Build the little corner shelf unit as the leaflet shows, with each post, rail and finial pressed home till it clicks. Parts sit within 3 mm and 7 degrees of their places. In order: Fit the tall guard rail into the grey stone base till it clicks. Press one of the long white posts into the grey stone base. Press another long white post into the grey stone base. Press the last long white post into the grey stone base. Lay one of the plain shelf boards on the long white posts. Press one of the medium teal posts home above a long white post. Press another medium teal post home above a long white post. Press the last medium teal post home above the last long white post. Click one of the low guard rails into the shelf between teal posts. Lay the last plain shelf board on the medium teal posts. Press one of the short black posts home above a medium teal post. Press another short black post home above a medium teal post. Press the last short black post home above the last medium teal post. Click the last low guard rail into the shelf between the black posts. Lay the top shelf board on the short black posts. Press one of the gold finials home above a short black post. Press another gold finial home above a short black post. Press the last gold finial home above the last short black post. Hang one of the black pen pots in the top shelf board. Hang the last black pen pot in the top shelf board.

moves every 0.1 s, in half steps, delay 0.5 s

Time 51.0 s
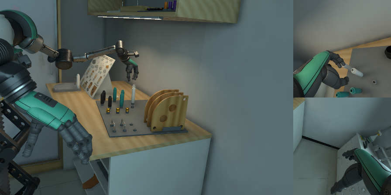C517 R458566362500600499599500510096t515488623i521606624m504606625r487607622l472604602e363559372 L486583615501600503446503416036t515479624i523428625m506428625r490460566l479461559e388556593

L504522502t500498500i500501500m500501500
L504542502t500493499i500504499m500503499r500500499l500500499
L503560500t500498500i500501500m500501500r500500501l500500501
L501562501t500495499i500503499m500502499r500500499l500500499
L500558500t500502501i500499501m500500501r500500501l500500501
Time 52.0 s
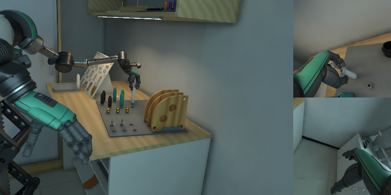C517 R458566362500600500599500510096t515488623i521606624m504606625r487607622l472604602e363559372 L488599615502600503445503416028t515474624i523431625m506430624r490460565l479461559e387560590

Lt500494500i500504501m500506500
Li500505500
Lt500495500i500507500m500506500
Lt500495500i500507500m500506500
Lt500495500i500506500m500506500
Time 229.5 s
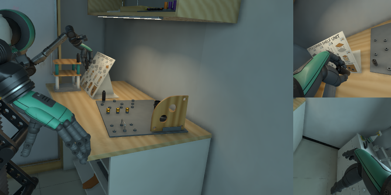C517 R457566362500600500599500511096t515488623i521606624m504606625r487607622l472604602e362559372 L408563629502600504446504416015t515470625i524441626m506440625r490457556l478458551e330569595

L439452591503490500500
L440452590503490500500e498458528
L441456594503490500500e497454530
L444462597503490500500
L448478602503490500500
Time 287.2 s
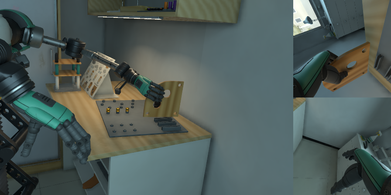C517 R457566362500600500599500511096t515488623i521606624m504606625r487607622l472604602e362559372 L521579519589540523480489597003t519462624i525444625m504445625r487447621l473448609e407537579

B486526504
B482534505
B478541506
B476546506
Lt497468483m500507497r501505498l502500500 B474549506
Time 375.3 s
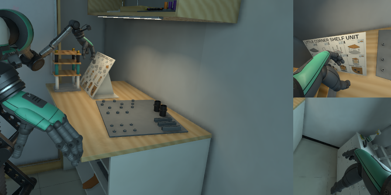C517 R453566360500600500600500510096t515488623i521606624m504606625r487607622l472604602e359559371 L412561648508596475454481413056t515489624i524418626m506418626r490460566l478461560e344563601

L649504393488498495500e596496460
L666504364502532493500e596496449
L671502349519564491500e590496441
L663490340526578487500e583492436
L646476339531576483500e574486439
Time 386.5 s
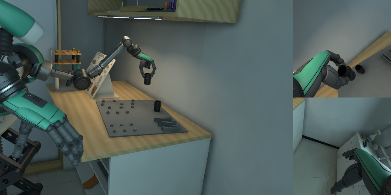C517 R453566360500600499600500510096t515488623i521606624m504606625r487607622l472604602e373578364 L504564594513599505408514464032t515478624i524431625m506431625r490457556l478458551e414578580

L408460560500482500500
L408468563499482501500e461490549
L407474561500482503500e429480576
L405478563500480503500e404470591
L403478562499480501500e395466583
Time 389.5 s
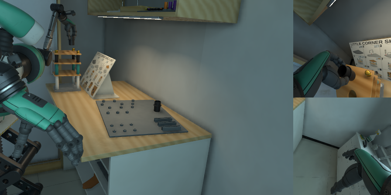C517 R453566360500600499600500510096t515488623i521606624m504606625r487607622l472604602e373578364 L366533686504599512476513404032t515478624i524431625m506431625r490457556l478458551e347559617

hold
hold
hold
L506514500497500500500
L511526500494500500500
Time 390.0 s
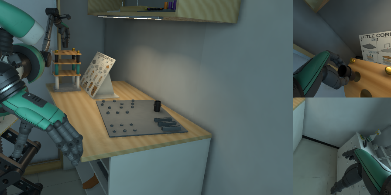C517 R453566360500600499600500510096t515488623i521606624m504606625r487607622l472604602e373578364 L356539692502599513482513402032t515478624i524431625m506431625r490457556l478458551e346562617

L511530500494500500500
L507522502494500500500
L503518500497500500500
L500514500
L500512500
L500510500
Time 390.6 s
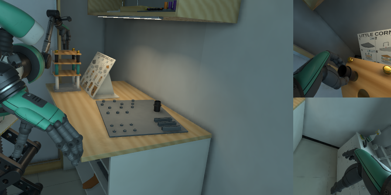C517 R453566360500600499600500510096t515488623i521606624m504606625r487607622l472604602e373578364 L358543692502599510482511402032t515478624i524431625m506431625r490457556l478458551e346564616

L500506500
hold
hold
hold
hold
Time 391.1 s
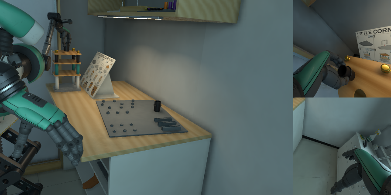C517 R453566360500600499600500510096t515488623i521606624m504606625r487607622l472604602e373578364 L358547692502600509482509402032t515478624i524431625m506431625r490457556l478458551e346567616

L500514500
L500530500
L500538500
L500532500
L500518500e489516494
L500506500e493504498
Le496502498
L500502500
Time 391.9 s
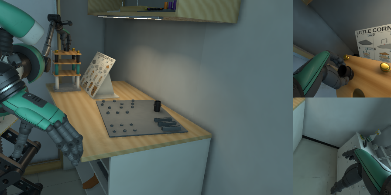C517 R453566360500600499600500510096t515488623i521606624m504606625r487607622l472604602e373578364 L358551692502600509482509402032t515478624i524431625m506431625r490457556l478458551e345571615

hold
Lt500494499i500503499m500503499
L500500500t501500500i500500501m500501500
Lt500501500i500499500m500499500
Lt500501500i500499500m500498500
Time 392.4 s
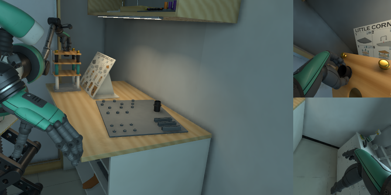C517 R453566360500600499600500510096t515488623i521606624m504606625r487607622l472604602e373578364 L358554692502600509482510402032t515478624i524431625m506431625r490457556l478458551e344573614

Lt500502500i500498499m500497500
Lt500503500i500497500m500497500
Lt500508500i500491500m500491500r500500503l501502502
Lt500508500i500490500m500490500r500501504l501503503
Lr500502507l500502505
Lt500502500
Lr500500504l500500502
L500496500r500500502l501500502
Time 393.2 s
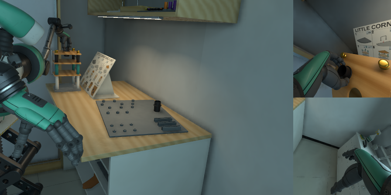C517 R453566360500600499600500510096t515488623i521606624m504606625r487607622l472604602e373578364 L358554692502600509482509402043t515483624i524426626m506425626r490457556l478459551e344573614

L500482500r500500502
L499468499l500500502
L499462499r500500502l500500502
L500468500
L500480500
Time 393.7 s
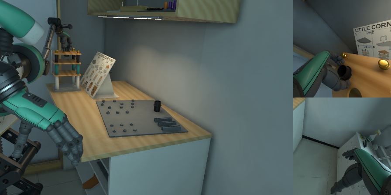C517 R453566360500600499600500510096t515488623i521606624m504606625r487607622l472604602e373578364 L358554692502600509482509402056t515489624i524418625m506418626r490459564l478461557e344573614

L500492500
hold
hold
hold
hold
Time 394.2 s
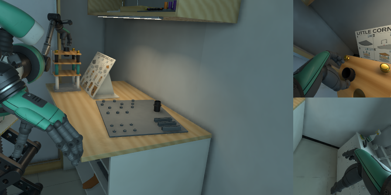C517 R453566360500600499600500510096t515488623i521606624m504606625r487607622l472604602e373578364 L358547692502600509482509402056t515489624i524418625m506418626r490459566l479461559e345567616

L507498499
L517494498501502499500
L531490496504506499500
L546486493504508499500
L560482488504510499500e517498501
L571478483506512497500e521496502
L582476479507514496500e515494502
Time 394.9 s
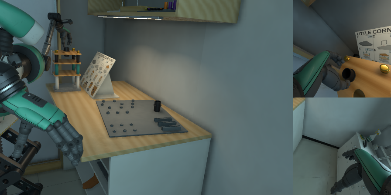C517 R453566360500600499600500510096t515488623i521606624m504606625r487607622l472604602e373578364 L360546692503600509482510402056t515489624i524418625m506418626r490459566l479461559e346567616

L590474474509516498500e515492502
L599472466507518496500e521490502
L605472458507520496500e521488502
L608476452507522496500e518488502
L607480445507524496500e518488502
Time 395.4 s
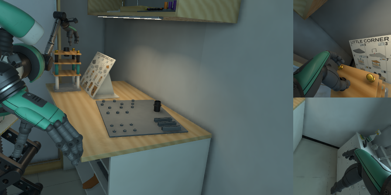C517 R453566360500600499600500510096t515488623i521606624m504606625r487607622l472604602e373578364 L376542689505599514473515405056t515489624i524418625m506418626r490459566l479461559e349566616

L606482438504524496500e520490501
L603488432503522497500e517488501
L599494428501522499500e514486501
L594500425500522500500e514484501
L585506424497520500500e511484500
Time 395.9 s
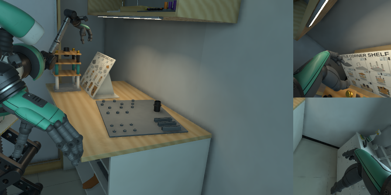C517 R453566360500600499600500510096t515488623i521606624m504606625r487607622l472604602e373578364 L403535679510598520457522412056t515489624i524418625m506418626r490459566l479461559e353563617

L575514425496520501500e508488500
L565520426496518501500e508490500
L558524430494516503500e508492500
L549526436493514504500e506492500
L539528442491514505500e501490501
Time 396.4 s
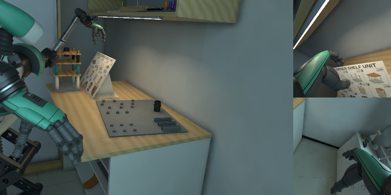C517 R453566360500600499600500510096t515488623i521606624m504606625r487607622l472604602e373578364 L428534661514597519442524422056t515489624i524418625m506418626r490459566l479461559e357558617

L532530449491512505500e499490501
L526530454493508504500e500494500
L521526461493506504500e500496503
L514522468494506505500e501496501
L509518478496504504500e500496500
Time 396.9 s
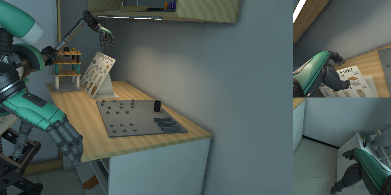C517 R453566360500600499600500510096t515488623i521606624m504606625r487607622l472604602e373578364 L442539643512598513431518430056t515489624i524418625m506418626r490459566l479461559e358555617

L506514483497502503500
L505508490
hold
hold
hold
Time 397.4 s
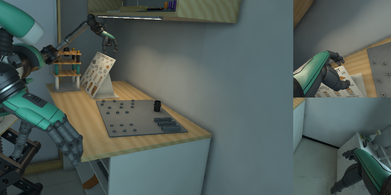C517 R453566360500600499600500510096t515488623i521606624m504606625r487607622l472604602e373578364 L447545633509599508426512434056t515489624i524418625m506418626r490459566l479461559e358554617

L500500500499502499500
L506498503
L517498509497502494500
L533498516498502491500
L547500522495504488500
L563504524495504486500
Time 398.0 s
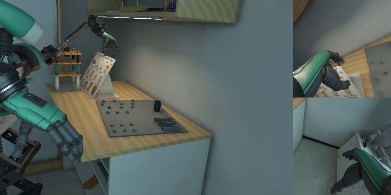C517 R453566360500600499600500510096t515488623i521606624m504606625r487607622l472604602e373578364 L447547632508599507426511434056t515489624i524418625m506418626r490459566l479461559e358554617

L575508526495506486500e569532486
L587514521495506486500e583536478
L600524514495508488500e592536467
L609532503496508490500e595530459
L617540488498510491500e597526449
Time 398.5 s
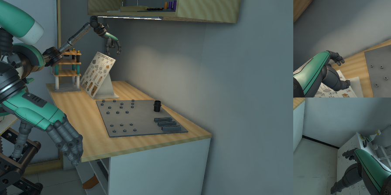C517 R453566360500600499600500510096t515488623i521606624m504606625r487607622l472604602e373578364 L455546635515599503425514436056t515489624i524418625m506418626r490459566l479461559e367559616

L622550470499512496500e599522439
L625554450501514501500e595514429
L623556430504516504500e592506423
L615554413508520506500e583502419
L605550401510522507500e571496418
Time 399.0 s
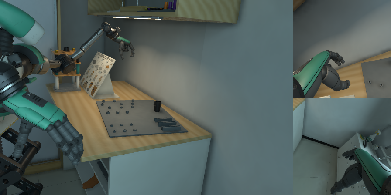C517 R453566360500600499600500510096t515488623i521606624m504606625r487607622l472604602e373578364 L479552638524597497422517440056t515489624i524418625m506418626r490459566l479461559e390567607

L592544393511522509500e559492419
L579540394512520508500e551490426
L564532401512518508500e540490434
L547524416511516506500e529490446
L532518435508514503500e521494461
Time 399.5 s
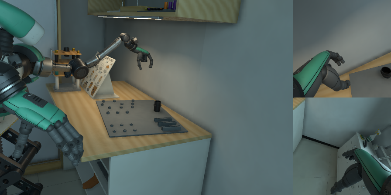C517 R453566360500600499600500510096t515488623i521606624m504606625r487607622l472604602e373578364 L509566622520598495413515453056t515489624i524418625m506418626r490459566l479461559e412567588

L519510458506510503500e511496474
L509504481
hold
hold
hold
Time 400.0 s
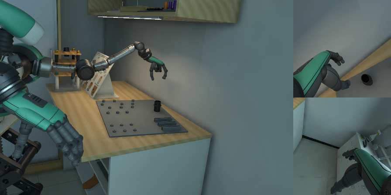C517 R453566360500600499600500510096t515488623i521606624m504606625r487607622l472604602e373578364 L525574597512599502406512470056t515489624i524418625m506418626r490459566l479461559e421564573

L497522500
L499546499
L500568500
L500570500501500499500
L500572500
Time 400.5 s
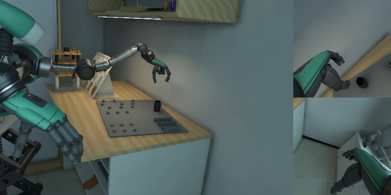C517 R453566360500600499600500510096t515488623i521606624m504606625r487607622l472604602e373578364 L527575593511599503405512473056t515489624i524418625m506418626r490459566l479461559e422563571

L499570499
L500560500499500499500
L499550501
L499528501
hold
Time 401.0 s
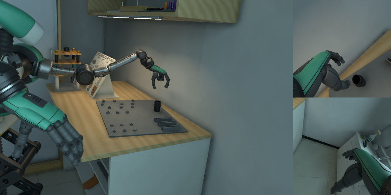C517 R453566360500600499600500510096t515488623i521606624m504606625r487607622l472604602e373578364 L527589593512599504405512473056t515489624i524418625m506418626r490459566l479461559e420574572

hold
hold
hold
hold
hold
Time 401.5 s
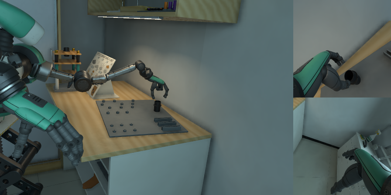C517 R453566360500600499600500510096t515488623i521606624m504606625r487607622l472604602e373578364 L527601593512599503405513473056t515489624i524418625m506418626r490459566l479461559e418580572

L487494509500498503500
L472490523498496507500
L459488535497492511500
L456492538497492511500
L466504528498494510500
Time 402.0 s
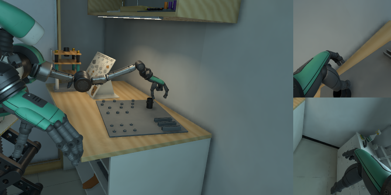C517 R453566360500600499600500510096t515488623i521606624m504606625r487607622l472604602e373578364 L527601593512599503405513473056t515489624i524418625m506418626r490459566l479461559e418580572

L478516517498496507500
L490514507
hold
hold
L500500500
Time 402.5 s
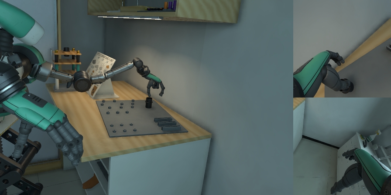C517 R453566360500600499600500510096t515488623i521606624m504606625r487607622l472604602e373578364 L519599600506600502406506468056t515489624i524418625m506418626r490459566l479461559e415582576

hold
L494500505
L487500515500496500500
L479500525
L479500525500496500500
L484500518500496500500
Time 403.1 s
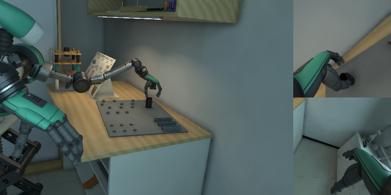C517 R453566360500600499600500510096t515488623i521606624m504606625r487607622l472604602e373578364 L517601601503600501406503467056t515489624i524418625m506418626r490459566l479461559e415582576

hold
hold
hold
hold
L500516500t500499500m500501500
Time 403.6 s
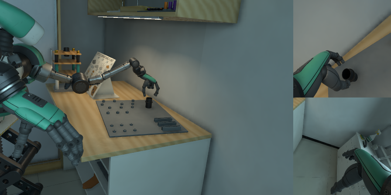C517 R453566360500600499600500510096t515488623i521606624m504606625r487607622l472604602e373578364 L513602606503600501407504464056t515489624i524418625m506418626r490459566l479461559e412585579

L500534500t500495500i499503500m500503499r500500499
L499542499t500498500i499502500m500502500r500501500
L500532500t500496500i499503500m500502500r500500499
L500518500t500501500i500499500m500500501r500501500
Li500499500
Lm500499500
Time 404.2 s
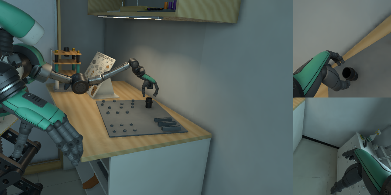C517 R453566360500600499600500510096t515488623i521606624m504606625r487607622l472604602e373578364 L513605606503600501407503463054t515487624i524419625m506419625r490459566l479461559e412586579

Lt500497500i500503500m500504499
Lt500495500i500505500m500506499r500499500
hold
Lt500496500i500505500m500505500
Lt500496500i500505500m500504500
Lt500496500i500505500m500504500
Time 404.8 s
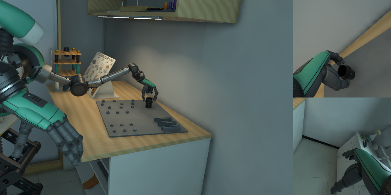C517 R453566360500600499600500510096t515488623i521606624m504606625r487607622l472604602e373578364 L513609606503600501407503463052t515486624i523420625m506420626r490460566l479461559e411588578

Lt500496500i500505500m500504500
Lt500496500i500505500m500504500
Lt500499500i500501500m501500500
Lt500494499i500502499m500501499r500500499l500500499
Lt501489498i500504499m500503499r500500497l501500497
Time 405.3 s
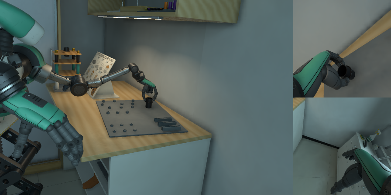C517 R453566360500600499600500510096t515488623i521606624m504606625r487607622l472604602e373578364 L513609606503600501407503463037t515480624i523428625m506428625r490459566l479461559e411588578

Lt501488498i499505499m500505499
Lt501488498i499507499m500506499r500500497l501499497
Lm500507498r500500497l501500497
Ll500500498
Lr500500497l500500498
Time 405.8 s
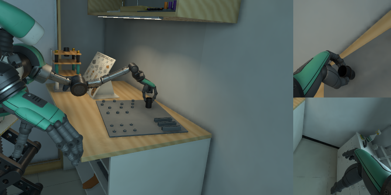C517 R453566360500600499600500510096t515488623i521606624m504606625r487607622l472604602e373578364 L513609606503600501407503463034t515478625i524430625m506429625r490459565l479461559e411588578

hold
Lt501488497r499500497l500499498
L497490500
L496474501
L488452505r500499499l500499499
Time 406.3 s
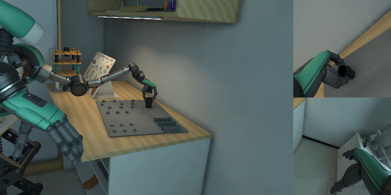C517 R453566360500600499600500510096t515488623i521606624m504606625r487607622l472604602e373578364 L513609606503600501407503463032t515477625i524430626m506430625r491460560l479461554e411588578

L474438510
L458424517500498500500
L448412520500496500500r500499499l500499499
L444402525499496501500
L441398524499496501500
L438398527499496501500r500499499
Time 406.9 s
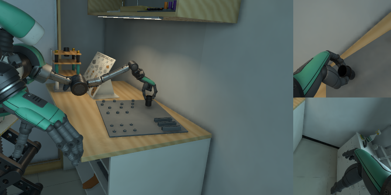C517 R453566360500600499600500510096t515488623i521606624m504606625r487607622l472604602e373578364 L511603607503600502407504463032t515477624i524430626m506430625r490459557l478459552e411587580

L435402527500496500500
L431406528500496500500
L425412531499494501500
L419418533500494503500
L415426538500494503500
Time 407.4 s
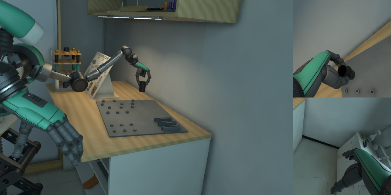C517 R453566360500600499600500510096t515488623i521606624m504606625r487607622l472604602e373578364 L498580613504600501408504460032t515477624i524430626m506430625r490458556l478458551e409582586

L408434541500494500500
L403442543500492500500e460476545
L399452544499492501500e426472568
L396460544500492503500e399466579
L392468545499492501500e388468573
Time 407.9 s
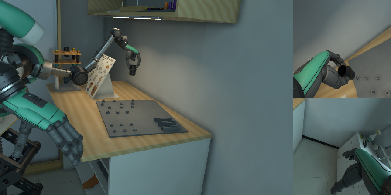C517 R453566360500600499600500510096t515488623i521606624m504606625r487607622l472604602e373578364 L480558620503600502410504456032t515477624i524430626m506430625r490458556l478458551e406575593

L392472545499494501500e391472556
L393474544497494500500e398476542
L395474545499492501500e404476531
L396474544500492500500e410476523
L398474542500492500500e417476516
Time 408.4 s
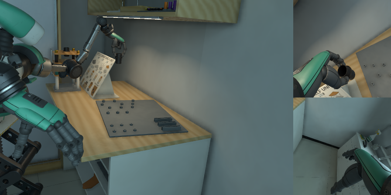C517 R453566360500600499600500510096t515488623i521606624m504606625r487607622l472604602e373578364 L455546631503600503413504450032t515477624i524430626m506430625r490458556l478458551e387568609

L408476536500494500500e427480510
L427480529e446478506
L441480524501496501500e456482502
L448484523e460482501
L450484522e465486500
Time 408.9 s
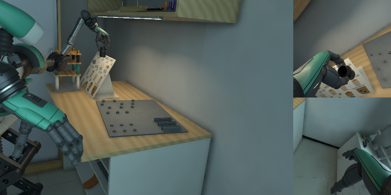C517 R453566360500600500600500510096t515488623i521606624m504606625r487607622l472604602e373578364 L429540643503600502417504444032t515477624i524430626m506430625r490458556l478458551e363562616

L451488521500498500500e467490500
L452488522500496500500e470490500
Re500498500 L454490521e472490499
Re501500499 L451492523499496501500e470490497
Re501502499 L442494526499496501500e468492497
